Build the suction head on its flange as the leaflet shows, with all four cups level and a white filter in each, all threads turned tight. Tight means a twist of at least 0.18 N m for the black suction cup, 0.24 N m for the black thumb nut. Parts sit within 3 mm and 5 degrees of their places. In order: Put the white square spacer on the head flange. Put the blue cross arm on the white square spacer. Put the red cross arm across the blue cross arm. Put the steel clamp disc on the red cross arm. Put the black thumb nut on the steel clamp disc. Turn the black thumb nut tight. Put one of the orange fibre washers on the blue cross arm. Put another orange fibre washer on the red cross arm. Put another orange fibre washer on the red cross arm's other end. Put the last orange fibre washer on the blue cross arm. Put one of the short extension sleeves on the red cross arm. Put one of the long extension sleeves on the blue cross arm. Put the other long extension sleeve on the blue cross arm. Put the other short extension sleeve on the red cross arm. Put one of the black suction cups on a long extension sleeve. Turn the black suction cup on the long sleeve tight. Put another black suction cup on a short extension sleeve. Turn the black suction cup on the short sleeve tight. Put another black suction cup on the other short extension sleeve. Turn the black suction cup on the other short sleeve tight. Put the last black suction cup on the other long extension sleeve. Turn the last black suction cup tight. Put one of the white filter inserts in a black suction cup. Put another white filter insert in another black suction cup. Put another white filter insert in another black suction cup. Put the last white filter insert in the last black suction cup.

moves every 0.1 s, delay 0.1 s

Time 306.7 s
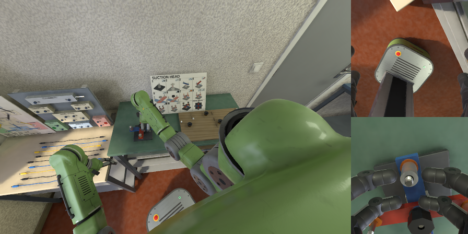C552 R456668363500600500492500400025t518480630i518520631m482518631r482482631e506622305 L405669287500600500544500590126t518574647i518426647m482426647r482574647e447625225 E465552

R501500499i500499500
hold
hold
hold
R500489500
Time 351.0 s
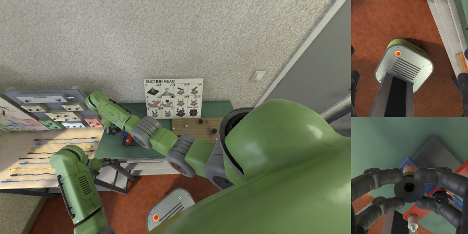C552 R411661350500600499578500563010t519486629i518512630m482514630r482487630e476598308 L406669287500600500544500590126t518574647i518426647m482426647r482574647e448626224 E465552

R501498498501557500500
R501498498500557500500
R501498499500558500500
R501498499500558500500
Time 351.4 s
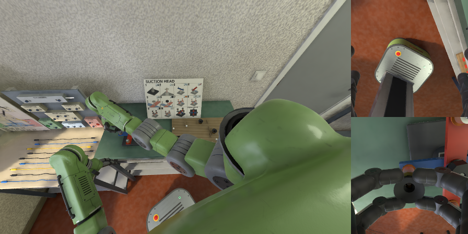C552 R411661350500600500599499485008t519487629i518511630m482514630r482487630e476602308 L406669287500600500544500590126t518574647i518426647m482426647r482574647e448626224 E465552

R501497499501558500500
R501498499501558500500
R500498499500558500500
R501498499500558500500
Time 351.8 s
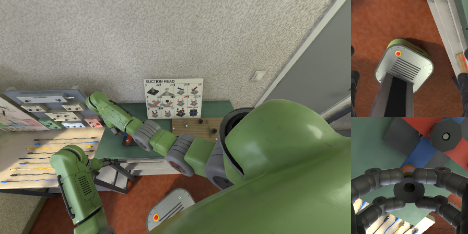C552 R411661350500600500556500417008t519487629i518511630m482514630r482487630e476604308 L406669287500600500544500590126t518574647i518426647m482426647r482574647e448626224 E465552

R501497499500558500500
R501498499500558500500
R501498499500557500500
R501497499500558500500
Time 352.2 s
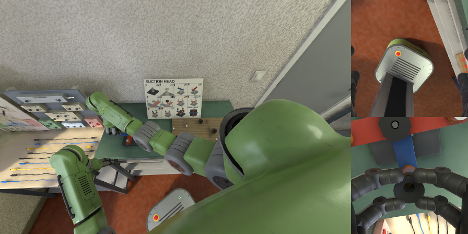C552 R411661350500600500476500403008t519487629i518511630m482514630r482487630e476606308 L406669287500600500544500590126t518574647i518426647m482426647r482574647e448626224 E465552

R501497499500558500500
R501498499500558500500
R501498499500558500500
R501498499500558500500
